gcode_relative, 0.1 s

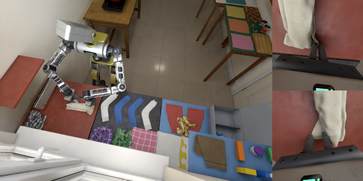R 468 -110 796, 12 1 -99, 99 8 12, 29. L 451 82 794, 0 0 -100, -100 5 0, 8. Base. Camera 781 557 1980, -43 -9 -90, -24 97 2

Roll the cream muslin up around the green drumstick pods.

T1 G91 G1 X0.7 Y-0.5 Z0.1 A0.2 B0.0 C0.1 S35.0
T2 G91 G1 X0.0 Y-0.1 Z0.5 A0.2 B0.0 C-0.1 S4.8
